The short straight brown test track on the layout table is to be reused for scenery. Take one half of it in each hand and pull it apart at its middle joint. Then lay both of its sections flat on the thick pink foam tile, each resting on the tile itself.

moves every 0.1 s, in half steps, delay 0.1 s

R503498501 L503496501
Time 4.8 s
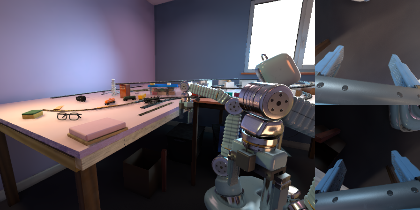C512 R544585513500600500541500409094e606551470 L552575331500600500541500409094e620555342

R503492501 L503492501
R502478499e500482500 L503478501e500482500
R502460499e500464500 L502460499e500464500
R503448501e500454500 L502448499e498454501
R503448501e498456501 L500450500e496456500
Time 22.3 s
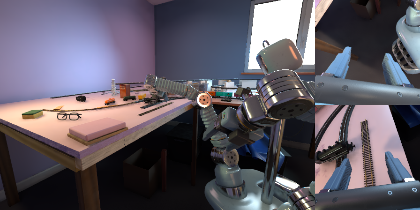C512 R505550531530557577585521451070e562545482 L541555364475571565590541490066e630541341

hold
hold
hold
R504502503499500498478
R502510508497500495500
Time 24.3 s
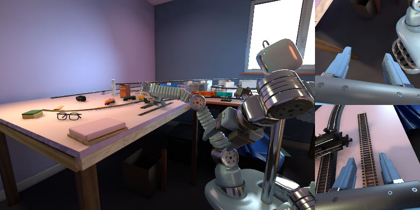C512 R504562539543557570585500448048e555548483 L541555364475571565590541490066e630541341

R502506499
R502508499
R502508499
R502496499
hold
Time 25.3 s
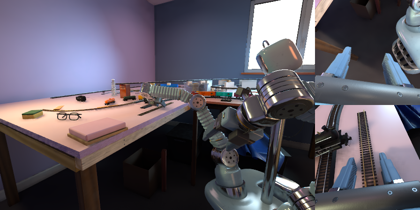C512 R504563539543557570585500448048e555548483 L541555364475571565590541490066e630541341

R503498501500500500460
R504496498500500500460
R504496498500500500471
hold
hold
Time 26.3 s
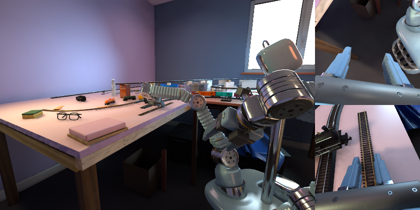C512 R504563539543557570585500448028e555548483 L541555364475571565590541490066e630541341

hold
hold
hold
hold
hold
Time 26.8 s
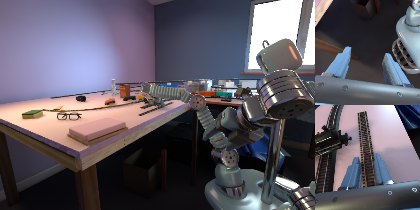C512 R504563539543557570585500448028e555548483 L541555364475571565590541490066e630541341

hold
hold
hold
hold
hold
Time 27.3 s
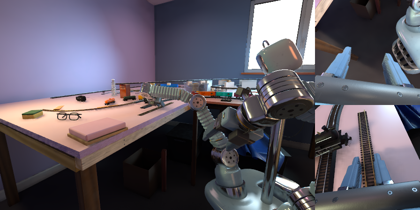C512 R504563539543557570585500448028e555548483 L541555364475571565590541490066e630541341

R509492491501496502500 L502496504502498499500
R515488480504492505500 L503496510504496500500
R528478460507484510500 L504494518511492499500
R537470443510478513500 L502492528514490498500
R544462430511474515500 L503490539518486496500
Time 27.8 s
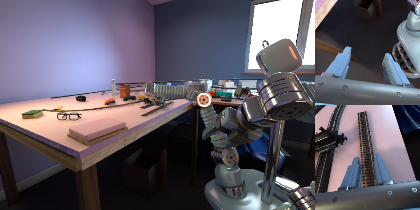C512 R508560531531556577590508458028e568543486 L541554368472567569591541497066e632541341

R545460423514472515500e592486520 L502488546521482497500
R546460420514470515500e587488511 L501488548522482496500
R542460420513470514500e578490501 L500488547524482495500
R524468424509468509500e556494496 L500488547524482495500
R503474428505468502500 L503488547524480495500
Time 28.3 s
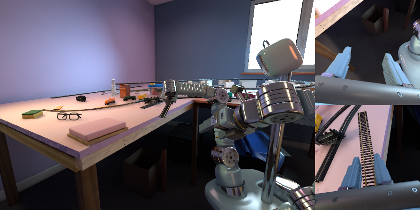C512 R518551511501548588596523486028e590540488 L541552380463554576592535519066e639540341

R480482434502466495500 L501488548524480495500
R464488438500464491500 L500488547524482495500
R456490439499464489500 L500488547522482496500
R456490439498464487500 L500486547522482496500
R457490438498462487500 L502486546523480498500
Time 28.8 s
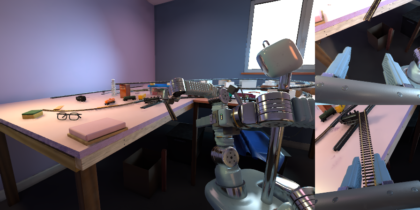C512 R509548495478548585597515517028e587540487 L540549392452540578588524541066e647541342

R457490438497462490500 L502486546523482498500
R456490437497462490500 L500488547524482495500
R457492438499464489500 L499488545524482495500
R456492437499464489500 L500488547522482496500
R459490438499464489500 L499488545522482496500
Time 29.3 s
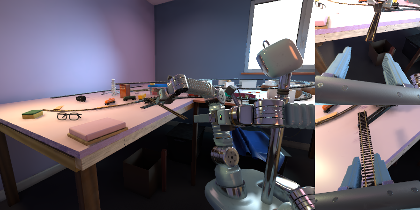C512 R497547478457553573588506548028e581540484 L540547404441525576580510559066e652542342

R461490441499466489500 L494492543520484495500
R466492447498470492500 L489492543514488498500
R475494461499478494500 L482492542509492500500
R487494477498486496500 L475496541506496499500
R495496489499492498500 L475496536
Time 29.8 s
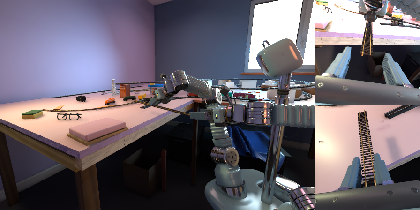C512 R489545466445557561574500567028e576540482 L536546415434518573574500567066e649541343

L476496529
L484496518
L490498511
L498496505
hold
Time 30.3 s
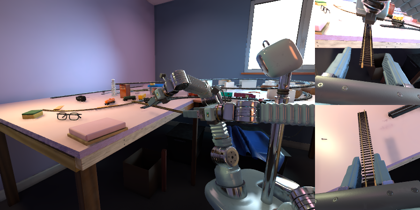C512 R489545466444557560573500568028e576540482 L531546420434518573574500567066e643540344

hold
hold
hold
L503498496500500500474
L505498491500500500460
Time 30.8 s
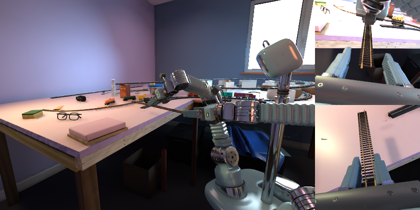C512 R489545466444557560573500568028e576540482 L531546420434518573574500567065e643540344

L505496491500500500460
L503496496500500500460
L502496499501498502464
hold
hold
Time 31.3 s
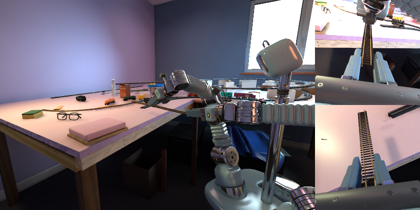C512 R489545466444557560574500568028e576540482 L532546419434517573574500567028e644540344

L500496500500500500500
hold
hold
hold
R501496502 L504498498
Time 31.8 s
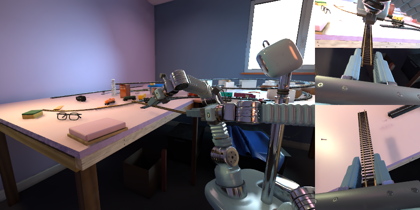C512 R489545466445557560574500568028e576540482 L532546419434518573574500567028e644540344

R498496505 L506498495
R494498510 L509496491
R491498513 L514496487
R485498520 L517496481
R481496525 L522496476
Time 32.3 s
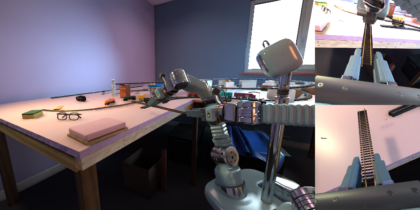C512 R489545465445560558573500568028e575540481 L532546419433517573574500568028e644540344

R477498531 L525496473
R480500527 L526496475
R495496509
L502498499
hold
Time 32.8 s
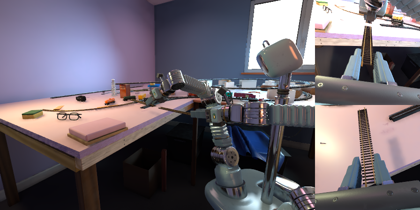C512 R485545470444557560573500568028e575540482 L535546415434518573574500567028e649541343

hold
hold
hold
hold
hold
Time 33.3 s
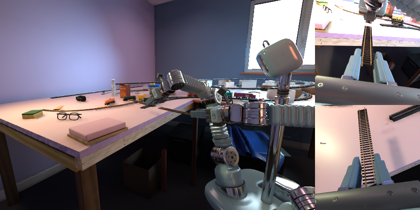C512 R485545470444557560573500568028e575540482 L535546415434518573574500567028e649541343

hold
hold
hold
hold
hold
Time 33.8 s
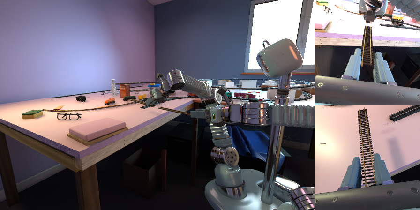C512 R485545470444557560573500568028e575540482 L535546415434518573574500567028e649541343

hold
hold
hold
hold
hold
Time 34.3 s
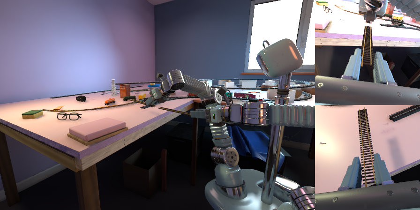C512 R485545470444557560573500568028e575540482 L535546415434518573574500567028e649541343

hold
L490498498500496500500
L471498496500492500500
L441498493500484500500
L416500491500478500500
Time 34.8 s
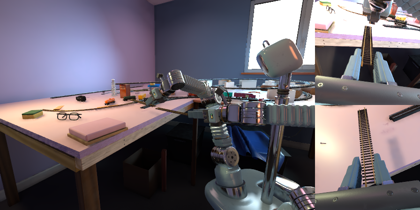C512 R485545470444557560573500568028e575540482 L529546414430518569570500572028e644540344

L399502488501472502500
L391502485501468502500
L387500485500468500500
L385500486500468500500
L385500486499468503500
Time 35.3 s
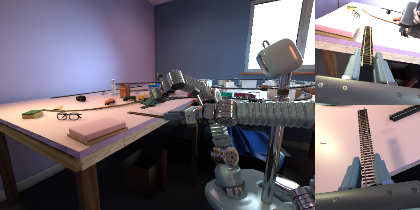C512 R485545470444557560573500568028e575540482 L500547410415519548549499587028e624539351

L387500485499466503500
L390502484501466502500e433506616
L390500484501468502500e430518627
L395500484499470503500
L403502487499472503500
